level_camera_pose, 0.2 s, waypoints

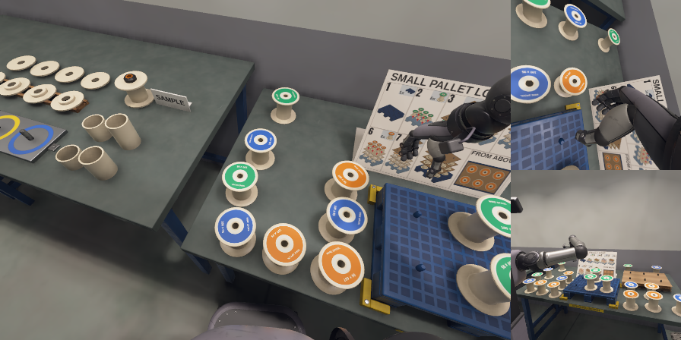R 339 394 288, 15 95 -28, -25 31 92, 51, tips 13 7 104, 18 71 105, 3 71 105, -10 71 102. Base. Camera 635, 0 82 57, 100 0 0
R585598322515595472475531592051t500500500i500500500m500500500r500500500 B500500500

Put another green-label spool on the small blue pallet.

R569601326514595473474530592051
